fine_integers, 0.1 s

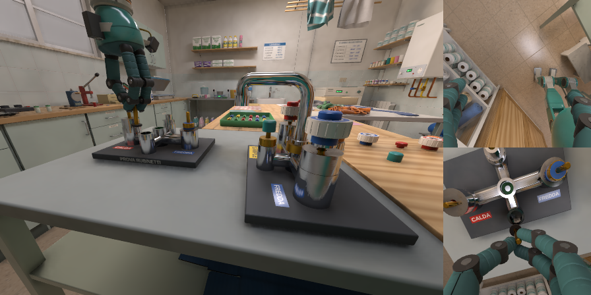R 536 -115 986, -2 -1 -100, -89 -45 2, 0, tips 0 -8 145, 12 8 147, -12 3 144. L 301 380 1116, 0 0 -100, 0 -100 0, 126, tips 0 75 145, 12 -74 147, -12 -74 147. Base. Head -38 20. Camera 176 -58 1010, 74 -58 -34, -62 -79 0
53647,-11465,98628,26583,-16416,-281,0,0,-816,14475,1151,788,14684,-1151,273,14436,30077,37990,111629,-31385,19,-61,12610,0,7514,14544,1151,-7404,14655,-1152,-7404,14655,0,0,0,-6646,3488

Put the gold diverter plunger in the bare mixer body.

53765,-11730,98484,26399,-16304,-243,0,0,-195,14182,1151,-87,14322,-1152,145,14375,30087,38012,111626,-31390,14,-64,12610,0,7514,14544,1152,-7404,14655,-1152,-7404,14655,2,1,0,-6623,3476
